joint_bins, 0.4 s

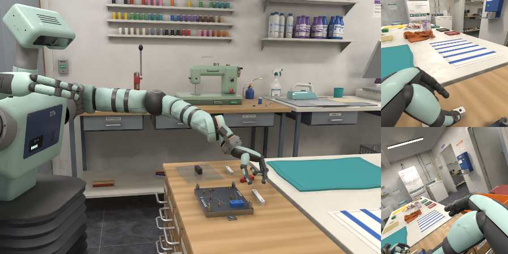R joints -10 71 75 144 -110 73 -99, 350 -308 331, 54 78 -30, 84 -54 10, 81, tips 13 -10 103, 18 89 104, 3 90 105. L joints 96 33 -84 57 77 -35 100, 747 7 59, 18 -65 -74, -96 -27 0, 16, tips 12 -19 105, 13 -59 105, 5 -37 62. Torso joints 191. Base. Camera 687 -917 411, -14 97 -22, 99 14 2

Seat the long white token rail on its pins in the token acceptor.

128 128 128 128 128 128 128 255 128 128 128 128 128 128 128 128 128 121 124 129 117 129 137 115 38 128 127 128 128 130 128 129 128 128 128 128 128 128
